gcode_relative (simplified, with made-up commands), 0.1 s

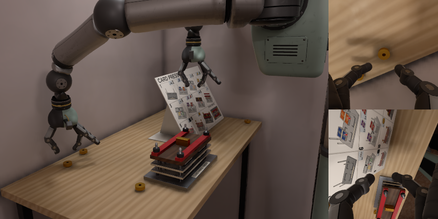R 412 -131 1040, 0 -1 -100, -97 -25 1, 31, tips 0 -25 145, 23 96 135, 0 23 147, -23 102 129. L 695 292 870, 9 -6 -99, 57 82 0, 40, tips 0 30 145, 23 -102 130, 0 -28 147, -23 -100 132. Base. Camera -41 919 1250, 47 -84 -27, -87 -48 -2

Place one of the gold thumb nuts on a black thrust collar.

T1 G91 G1 X0.0 Y0.0 Z0.0 A0.0 B0.0 C0.0 S31.0
T2 G91 G1 X0.0 Y0.5 Z-2.7
